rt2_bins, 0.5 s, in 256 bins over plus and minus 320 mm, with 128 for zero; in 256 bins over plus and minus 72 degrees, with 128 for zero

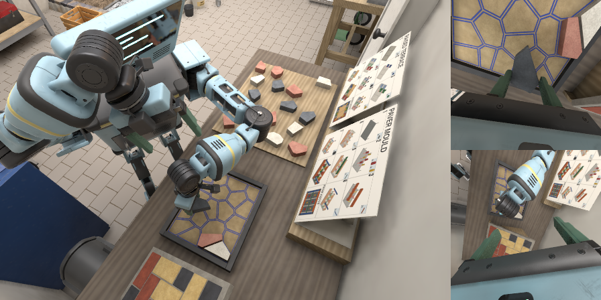R 471 12 496, 19 31 -93, 39 85 36, 110. L 462 15 106, 0 0 -100, 66 -75 0, 56. Base. Camera 807 -50 927, -48 28 -83, 52 86 -1

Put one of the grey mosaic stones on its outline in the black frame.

0 128 128 128 128 128 128 0 133 99 125 128 128 147 148 128 128 128
